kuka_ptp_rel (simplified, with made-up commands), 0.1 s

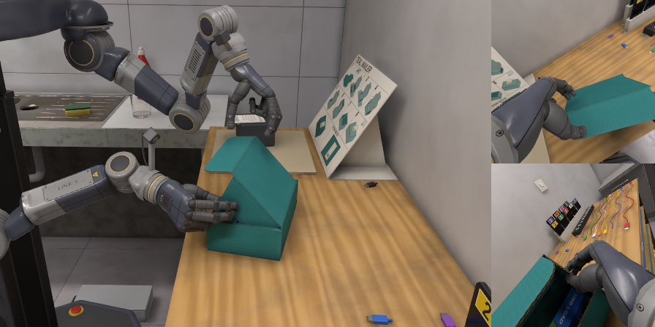R joints 11 2 -41 105 -60 -53 141, 550 -106 903, 90 37 -23, 38 -92 0, 0, tips 15 37 124, 24 52 126, 6 51 126, -11 43 56, -22 42 51. L joints 8 61 -27 92 28 -113 47, 544 76 1006, -11 -29 -95, -98 -14 16, 66, tips 15 -6 124, 23 -87 126, 6 -87 126, -10 -40 66, -21 -39 60. Torso joints 509. Base. Camera 769 -844 1335, -23 89 -40, 97 25 1

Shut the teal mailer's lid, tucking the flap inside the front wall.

R: GRIP(0.1)
L: PTP_REL {A1 -2.62, A2 2.47, A3 -1.01, A4 -4.80, A5 0.49, A6 -0.56, A7 -1.14}
